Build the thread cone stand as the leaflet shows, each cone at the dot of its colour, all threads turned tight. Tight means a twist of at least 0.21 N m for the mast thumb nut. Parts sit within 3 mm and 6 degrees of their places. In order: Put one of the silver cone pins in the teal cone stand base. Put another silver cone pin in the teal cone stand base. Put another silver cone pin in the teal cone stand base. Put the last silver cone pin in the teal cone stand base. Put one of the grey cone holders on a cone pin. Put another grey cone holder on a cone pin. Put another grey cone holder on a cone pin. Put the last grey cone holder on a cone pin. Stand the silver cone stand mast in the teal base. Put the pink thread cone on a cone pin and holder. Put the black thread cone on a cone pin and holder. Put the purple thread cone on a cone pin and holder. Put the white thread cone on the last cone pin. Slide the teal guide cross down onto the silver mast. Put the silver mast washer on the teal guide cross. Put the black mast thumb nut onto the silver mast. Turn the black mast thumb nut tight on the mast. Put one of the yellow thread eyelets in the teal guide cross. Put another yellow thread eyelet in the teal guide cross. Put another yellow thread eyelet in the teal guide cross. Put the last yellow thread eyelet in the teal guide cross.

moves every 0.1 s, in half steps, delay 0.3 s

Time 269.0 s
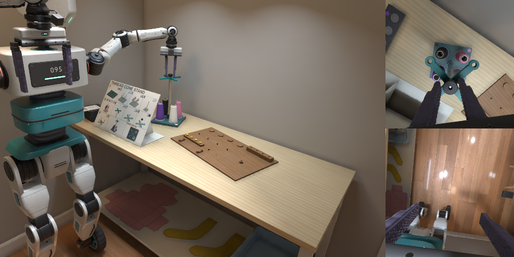C523 R391561465500600500439500421128e317507456 L468597691500600500599500515037e398545672

L500500500500394500500
L500500500500394500500
L500500500502394500500
L500500500502394500500
L500500500500394500500e498492496
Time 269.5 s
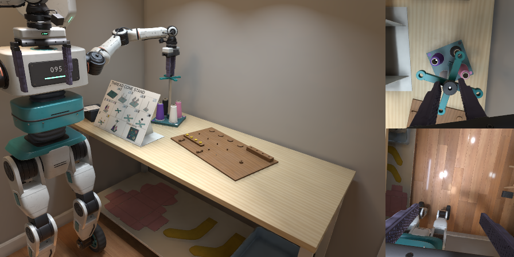C523 R391561465500600500439500421128e317506456 L468597691500600500538500593037e397541671

L500500500500394500500
L500500500500394500500
L500500500500394500500
L500500500500394500500
L500500500500394500500
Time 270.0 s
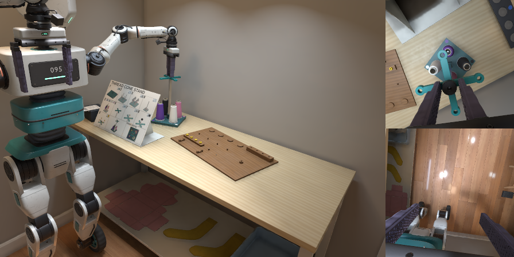C523 R391561465500600500439500421128e317507456 L468597691500600500440500580037e397537669

L500500500502394500500e500486494
L500500500502396500500
L500500500500396500500
L500500500500394500500
L500500500500394500500
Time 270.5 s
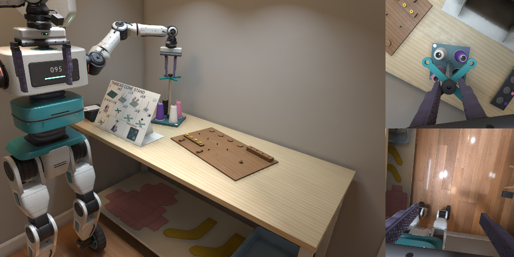C523 R391561465500600500439500421128e317506456 L468597691500600500400500491037e397532667

L500500500500394500500
L500498500500398500500
L500500500500420500500e504488490
L500500500500450500485
L500500500498492500500
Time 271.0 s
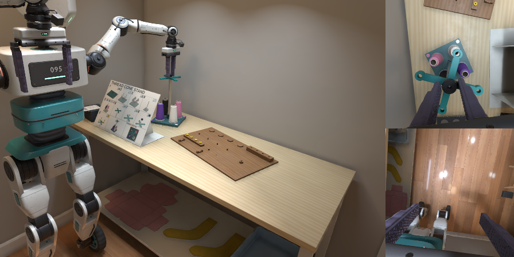C523 R391561465500600500439500421128e317506456 L468597691500600500456500410037e399526663

L500500500500534500500
L500500500500570500500
L500500500500594500500
L500500500500604500500
L500500500500606500493
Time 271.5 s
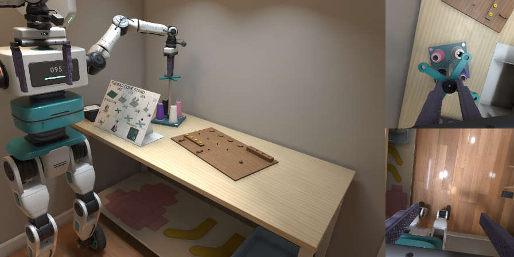C523 R391561465500600500439500421128e317507456 L468597691500600500466500406028e399525662

L500500498498606500500e494526516
L500500498498606500500
L500500500500606500500
L500500500500606500500
L500500500500606500500
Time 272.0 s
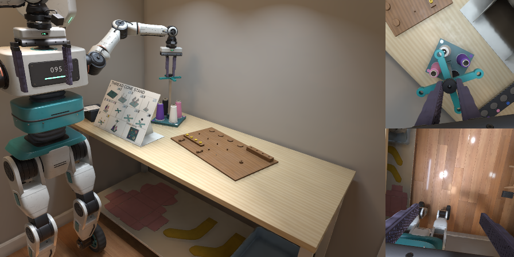C523 R391561465500600500439500421128e317507456 L468597691500600500402500478028e398530666

L498500500500606500500e498524512
L498500500500606500500
L500500500498606500500
L500500500498606500500
L500500498500606500500
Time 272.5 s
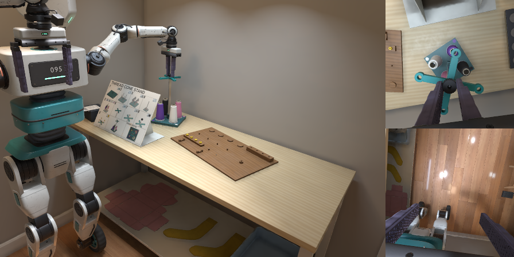C523 R391561465500600500439500421128e317507456 L468597691500600501431500572028e397536669

L500500498500608500500
L500500500498606500500
L498500500498606500500
L498500498500606500500e500516506
L498500498500606502500
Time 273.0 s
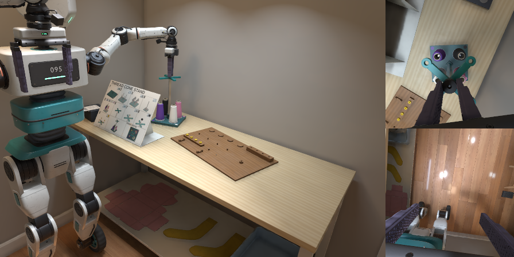C523 R391561465500600500439500421128e317507456 L469597691500600501526499597028e397540670

L500498500500606502500
L500498500498606502500
L498498500500606502500
L498498500500606500500e504514504
L498498500500606500500
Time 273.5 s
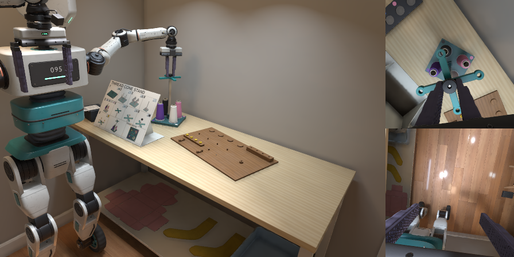C523 R391561465500600500439500421128e317507456 L469597691501600500596499528028e397543672

L500498500500608500500
L500498500500604500500
L500498500500582500500
L500498500500556500500
L500500500500530500500
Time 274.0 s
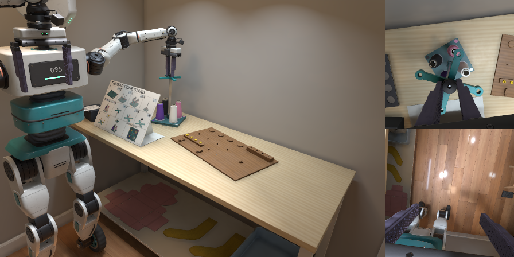C523 R391561465500600500439500421128e317507456 L468597691500600500574500433028e397546672

hold
hold
L498500500500500500517
hold
hold
L500500500
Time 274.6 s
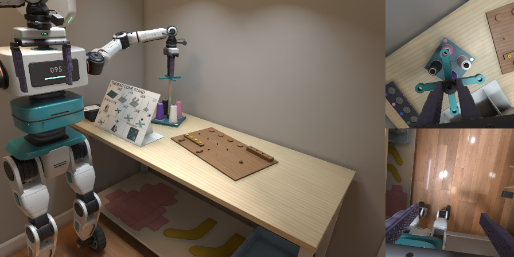C523 R391561465500600500439500421128e317507456 L469597691500600500547500411028e398547673

hold
hold
hold
hold
hold
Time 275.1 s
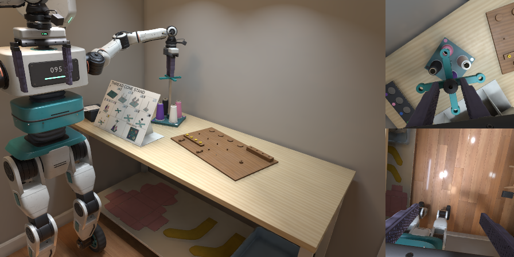C523 R391561465500600500439500421128e317507456 L468597691500600500547500412045e398547673

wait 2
L502500498
hold
L500500500
hold
L498500500500498500500
L500500500500480500500
L500500500500458500500e500500500
L500500500500432500500
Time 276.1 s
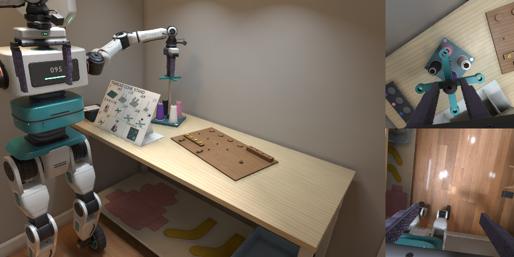C523 R391561465500600500439500421128e317507456 L469597691500600500546500411045e398547672

L500500500500410500500e496474494
L500500500500400502500
L500498500500398502500
L502498500500398500500
L500500500500398498500
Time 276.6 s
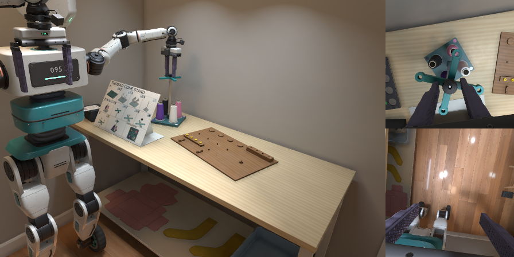C523 R391561465500600500439500421128e317507456 L469597691500600500584500445045e397544672

L498500500500400500500
L500500500500404500500e500494498
L502500500500422500500
L500500500500450500478
L498500502500492500500
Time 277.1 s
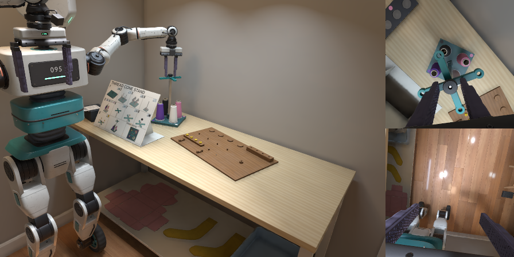C523 R391561465500600500439500421128e317506456 L468597691500600500592500539045e397539670

L500500500500532500500
L500500500500568500500
L500500500500592500500
L500500500500602500500
L500500500500602500492
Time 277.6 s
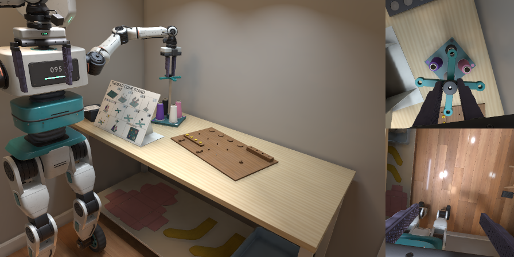C523 R391561465500600500439500421128e317506456 L468597691500600500577500563029e397539670

L500500498500604500500
L500500498500604500500
L500500498500604500500e502520506
L500500500500602500500
L500500500500580500500
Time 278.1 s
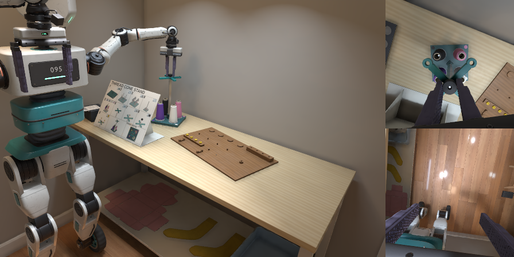C523 R391561465500600500439500421128e317506456 L469597691500600500597500475028e397542671

L500500500500554500500
L498500500500530500500
hold
L500500500500504500500
hold
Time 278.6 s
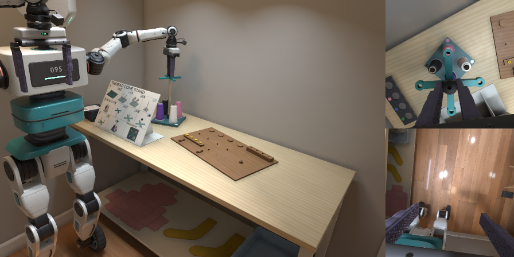C523 R391561465500600500439500421128e317507456 L469597691500600500551500414028e397545672

L500500500500502500516
hold
hold
hold
hold
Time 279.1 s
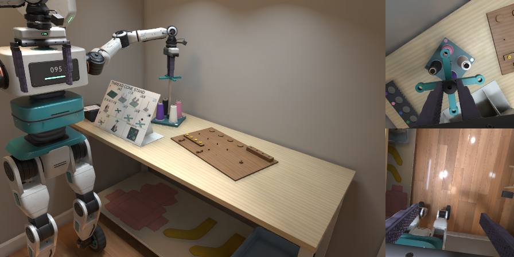C523 R391561465500600500439500421128e317507456 L469597691500600500548500412029e397545672

hold
L500474496500500500483
L502450486
L512460450504496494500
L525484412506492490500
L533506394506490490500
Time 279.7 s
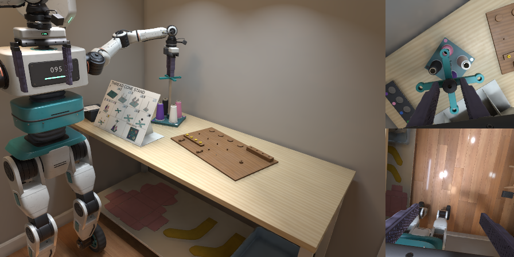C523 R391561465500600500439500421128e317507456 L469595691500600500547500412044e398544672

L537528392506490490500
L539558406504492492500
L539582422502494494500
L538596432500496496500
L538600438500498496500e540528496
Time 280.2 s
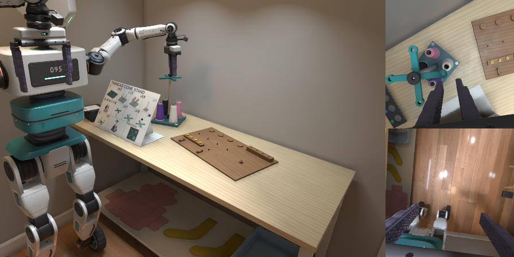C523 R391561465500600500439500421128e317506456 L475592668508599506553501415027e397542671

L538600440500498494500e544532494
L538600442502496494500
L536602442
L536602442502498496500
L538600442502498494500
